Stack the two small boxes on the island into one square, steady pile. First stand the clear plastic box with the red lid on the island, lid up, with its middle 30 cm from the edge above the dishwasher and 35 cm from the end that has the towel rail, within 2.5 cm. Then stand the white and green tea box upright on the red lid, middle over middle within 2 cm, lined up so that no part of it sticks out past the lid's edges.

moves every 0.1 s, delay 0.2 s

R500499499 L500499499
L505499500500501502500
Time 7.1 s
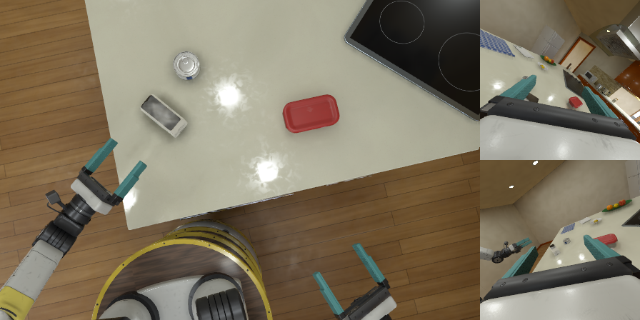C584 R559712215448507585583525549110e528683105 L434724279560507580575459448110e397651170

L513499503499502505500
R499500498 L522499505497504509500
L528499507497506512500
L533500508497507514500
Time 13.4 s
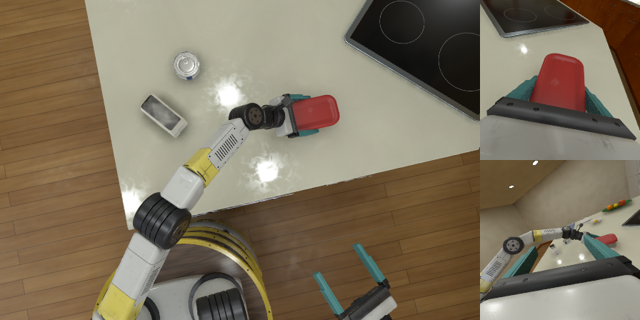C584 R559712215448507585583525549110e528683105 L561781315578561517521500402097e459711236

L499480499
L499478499
L499481499
L500487498
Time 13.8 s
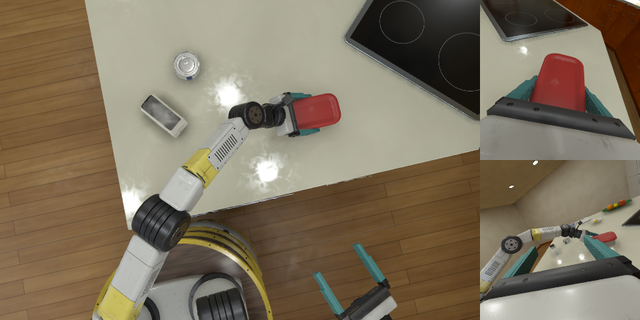C584 R559712215448507585583525549110e528683105 L561774315578561517522500402097e459707234

L500492498
hold
hold
hold
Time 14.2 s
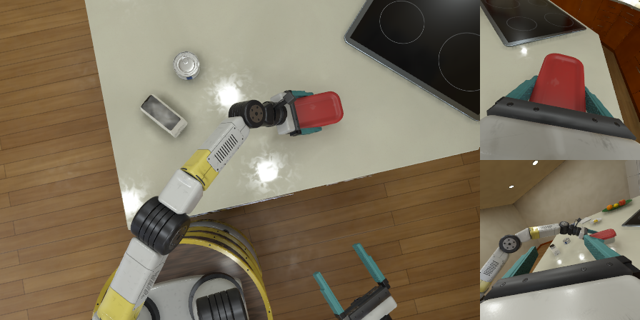C584 R559712215448507585583525549110e528683105 L561771314578561517521500402097e459706234

L489497500501498499500
L478495500501495499500
L470494501500492500500
L467496501500488500500
L466496502500485500500
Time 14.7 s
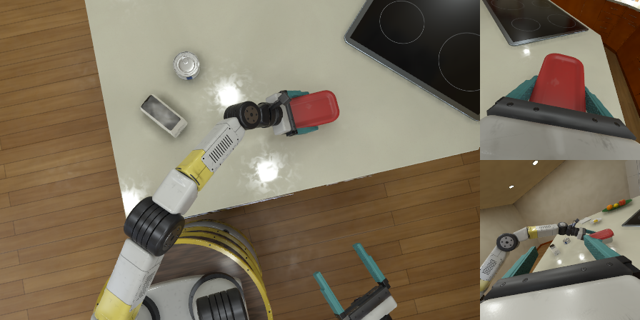C584 R559712215448507585583525549110e528683105 L555770315577560522527500404097e453698232

L466497502500483500500
L468498502500482500500
L469498502500482500500
L471498502499482500500
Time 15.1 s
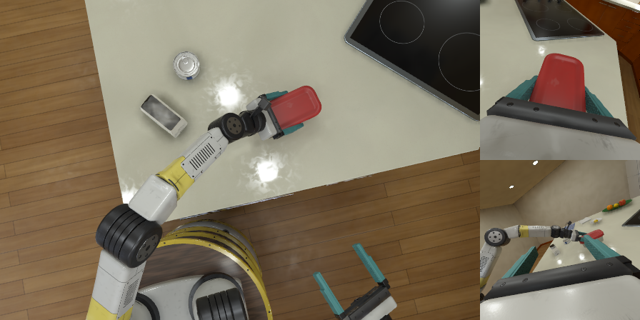C584 R559712215448507585583525549110e528683105 L541769316570560539548500412097e443687228

L472499502499482500500
L474500501500482501500
L474500501500482501500
L475499501500482500500e490497500
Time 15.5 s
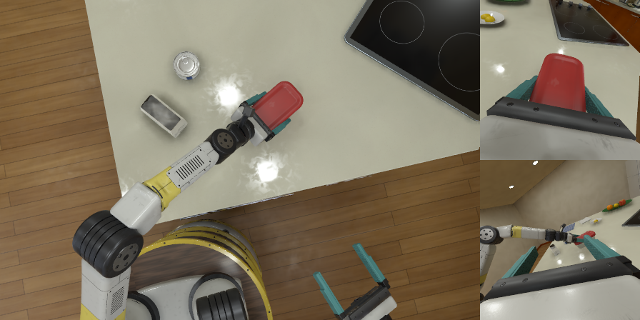C584 R559712215448507585583525549110e528683105 L530769318559560554568500427097e437682227

L475499501500482500500e493498499
L475500501501482500500e501496496
L477500500501482500500
L477500500500482500500
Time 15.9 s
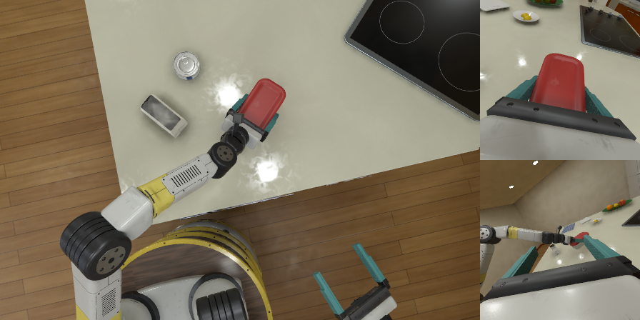C584 R559712215448507585583525549110e528683105 L518769319539560569587500451097e433680225

L477500500500482500500
L478500500500482500500
L478500500500482500500
L478501500500482500500
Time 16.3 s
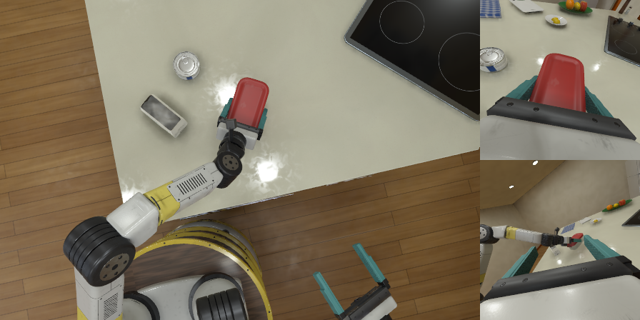C584 R559712215448507585583525549110e528683105 L509769319522560577596500473097e436679223

L478501499500482500500
L478501499500481501500
L479501498500482501500
L479503498500484500500
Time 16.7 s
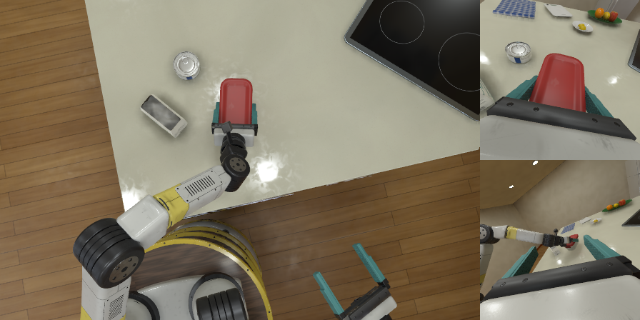C584 R559712215448507585583525549110e528683105 L498770319497560580600500504097e442680223

L479504498501485500500
L480506499501487500500
L482508499500491500500
L487511499500494500500
